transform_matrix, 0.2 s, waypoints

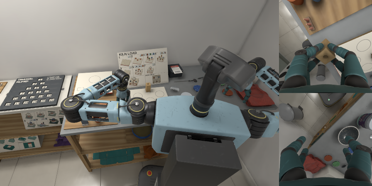R 382 -329 251, 0 0 -100, 50 87 0, 98, tips 19 -57 131, 19 57 131, -19 57 131, -19 -57 131. L 315 358 147, 0 1 -100, 98 -20 -1, 8, tips 19 12 130, 19 -12 130, -19 -16 130, -19 17 130. Base. Camera -329 189 918, 69 7 -72, 12 -99 2
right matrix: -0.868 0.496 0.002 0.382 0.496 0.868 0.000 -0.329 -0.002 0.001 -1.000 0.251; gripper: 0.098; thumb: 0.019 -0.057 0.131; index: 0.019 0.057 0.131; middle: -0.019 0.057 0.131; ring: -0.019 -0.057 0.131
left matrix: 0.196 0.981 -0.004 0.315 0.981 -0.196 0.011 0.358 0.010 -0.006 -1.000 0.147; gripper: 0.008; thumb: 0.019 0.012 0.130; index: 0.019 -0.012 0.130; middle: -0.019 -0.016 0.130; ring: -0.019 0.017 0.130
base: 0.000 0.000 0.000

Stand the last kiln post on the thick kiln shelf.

right matrix: -0.868 0.496 0.002 0.382 0.496 0.868 0.001 -0.328 -0.001 0.002 -1.000 0.251; thumb: 0.018 -0.058 0.131; index: 0.019 0.058 0.131; middle: -0.019 0.058 0.131; ring: -0.019 -0.058 0.131
left matrix: 0.407 0.913 -0.004 0.334 0.913 -0.407 0.000 0.298 -0.002 -0.003 -1.000 0.127; gripper: 0.000; thumb: 0.019 0.001 0.125; index: 0.019 0.008 0.121; middle: -0.019 0.003 0.122; ring: -0.019 -0.003 0.122
base: 0.000 0.000 -0.001
